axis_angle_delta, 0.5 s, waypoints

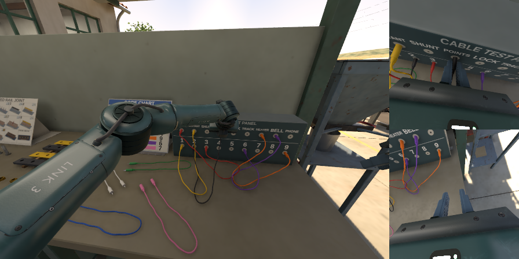R 446 -415 236, 59 0 -81, 0 -100 0, 26. L 698 -43 174, 69 1 -72, 0 -100 -1, 11. Base. Camera 118 11 465, 90 11 -43, 12 -99 0

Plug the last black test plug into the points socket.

right position: 0.8 7.8 -1.9; rotation: 0.01 -0.09 1.00 5.8; gripper: 0.6
left position: -0.4 0.0 0.0; rotation: -0.38 -0.93 -0.04 1.4; gripper: 2.6
base: 0.0 0.0 0.0
